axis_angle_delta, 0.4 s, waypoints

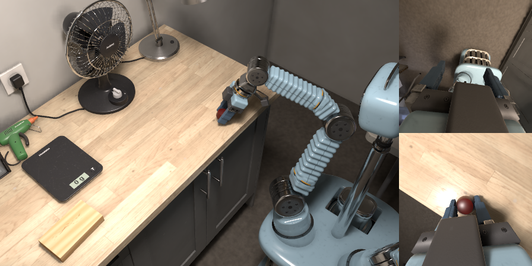R 91 -491 939, 31 -35 -88, -75 -67 0, 42. L 424 203 932, 0 0 -100, 0 -100 0, 94. Camera 899 99 2006, -49 -42 -76, -64 76 -1

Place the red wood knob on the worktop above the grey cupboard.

right position: 6.8 -1.9 3.6; rotation: 0.08 -0.26 -0.96 0.8; gripper: 3.4
left position: 0.0 0.0 0.0
